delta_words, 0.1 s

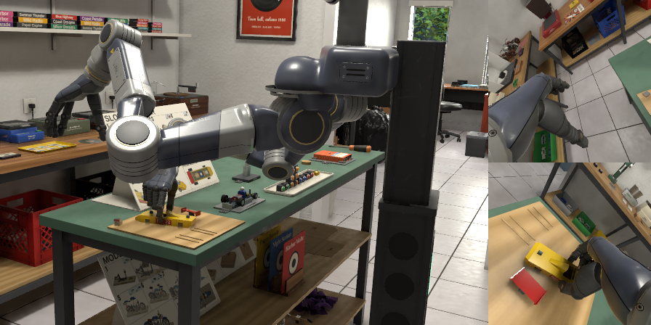R -194 472 1466, -1 100 -3, -28 -3 -96, 22, tips 15 21 124, 16 72 125, 6 44 70, -10 40 63, -21 39 57. L -354 223 1259, 0 100 0, 94 0 -34, 96, tips 15 12 123, 21 -106 124, 4 -106 125, -13 -107 122, -28 -104 102. Base. Camera 499, 1 21 98, 100 -4 0

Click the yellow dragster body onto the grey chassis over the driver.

R up 12 away 1 tipaway 0 close 15t502523494i502478494m500500498r500500497l501500498 L right 0 tipaway 0
